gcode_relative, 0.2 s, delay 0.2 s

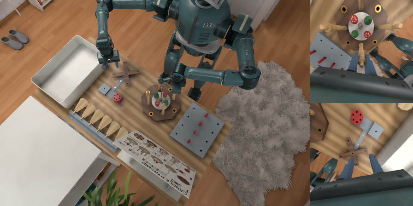R 445 -343 1009, -1 0 -100, 59 -81 -1, 46. L 407 45 998, 0 0 -100, -93 -37 0, 19. Base. Camera 889 176 2078, -31 -17 -94, -47 89 -1

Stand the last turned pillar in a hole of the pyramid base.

T2 G91 G1 X0.2 Y0.3 Z-4.9 A0.0 B0.0 C0.0 S0.0
